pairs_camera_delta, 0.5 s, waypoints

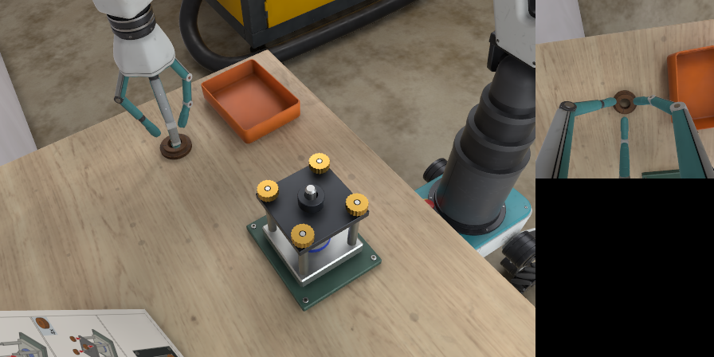R -165 -80 780, 7 61 79, 99 4 -12, 38, tips 0 -25 199, 22 12 199, -22 12 199. Camera 594, -8 -61 -79

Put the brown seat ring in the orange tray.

position x=+2 y=+19 z=+24 grip=+26 thumb thumb_x=+0 thumb_y=-13 thumb_z=+0 index index_x=+11 index_y=+7 index_z=+0 middle middle_x=-10 middle_y=+6 middle_z=+0
